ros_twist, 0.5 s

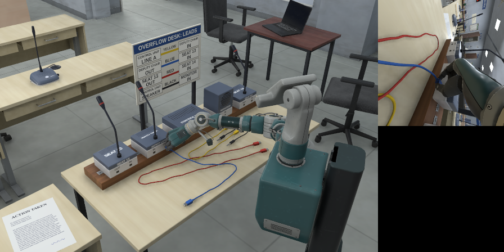R 637 -387 66, 58 -20 -79, 38 92 4, 1, tips 16 36 124, 16 60 125, 7 45 63, -10 43 56, -22 42 51. Base. Camera -28 891 1128, 34 -77 -55, -91 -41 0

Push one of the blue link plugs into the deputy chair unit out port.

twist: {linear: {x: 0.023, y: -0.015, z: 0.001}, angular: {x: 0.01, y: 0.01, z: 0.07}}
gripper: {position: 0.000}
thumb: {thumb_x: -0.001, thumb_y: -0.003, thumb_z: 0.003}
index: {index_x: 0.001, index_y: -0.002, index_z: -0.002}
middle: {middle_x: 0.000, middle_y: 0.000, middle_z: 0.000}
ring: {ring_x: 0.000, ring_y: 0.000, ring_z: 0.000}
little: {little_x: 0.000, little_y: 0.000, little_z: 0.000}
cmd_vel: {linear: {x: -0.001, y: 0.000}, angular: {z: 0.000}}
